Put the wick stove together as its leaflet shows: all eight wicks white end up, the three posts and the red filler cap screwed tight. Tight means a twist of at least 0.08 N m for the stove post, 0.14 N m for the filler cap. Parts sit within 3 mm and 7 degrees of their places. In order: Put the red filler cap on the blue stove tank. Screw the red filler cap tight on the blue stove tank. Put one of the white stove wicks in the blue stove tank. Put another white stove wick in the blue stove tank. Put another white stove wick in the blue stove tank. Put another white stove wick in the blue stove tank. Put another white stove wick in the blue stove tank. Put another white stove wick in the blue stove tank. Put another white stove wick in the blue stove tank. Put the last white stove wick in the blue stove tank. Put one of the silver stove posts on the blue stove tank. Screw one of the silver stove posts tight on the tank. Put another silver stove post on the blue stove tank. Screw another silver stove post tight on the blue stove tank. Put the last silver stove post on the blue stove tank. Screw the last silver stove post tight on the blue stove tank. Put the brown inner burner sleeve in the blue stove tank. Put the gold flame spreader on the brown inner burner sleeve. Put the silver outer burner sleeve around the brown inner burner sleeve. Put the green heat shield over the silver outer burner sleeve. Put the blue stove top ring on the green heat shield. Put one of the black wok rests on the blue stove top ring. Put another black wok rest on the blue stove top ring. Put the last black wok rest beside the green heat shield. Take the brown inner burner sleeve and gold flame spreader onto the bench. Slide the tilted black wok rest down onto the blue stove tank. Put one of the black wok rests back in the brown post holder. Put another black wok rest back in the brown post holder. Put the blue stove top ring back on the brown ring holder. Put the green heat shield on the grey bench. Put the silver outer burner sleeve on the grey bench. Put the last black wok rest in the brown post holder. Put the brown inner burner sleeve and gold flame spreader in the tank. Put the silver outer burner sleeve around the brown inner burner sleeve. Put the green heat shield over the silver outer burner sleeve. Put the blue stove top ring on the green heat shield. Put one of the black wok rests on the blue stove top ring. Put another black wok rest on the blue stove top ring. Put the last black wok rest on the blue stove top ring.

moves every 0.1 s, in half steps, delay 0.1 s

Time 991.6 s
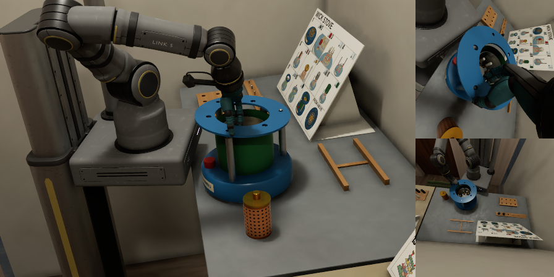C526 R504628526501596471524528593035t513516604i520564605m506563605e424556514

hold
hold
hold
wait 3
R500490500
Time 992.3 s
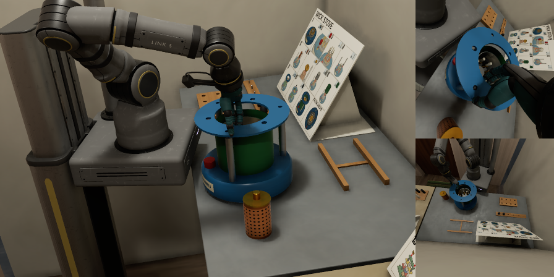C526 R503628526501596471525528593035t513516604i520564605m505563605e424556514

R502480500
R504468499
R508464500
R521468502
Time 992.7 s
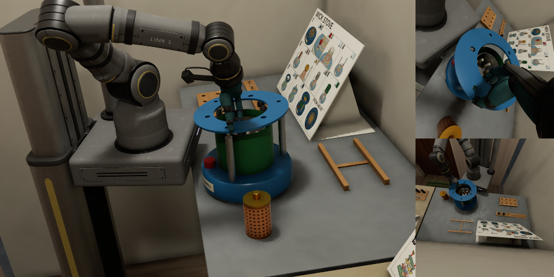C526 R504624526501596471524528593035t513516604i520564605m505563605e424556515

R536476505e535486499
R554486505e553482498
R564494505e566482495
R577498507e578486492
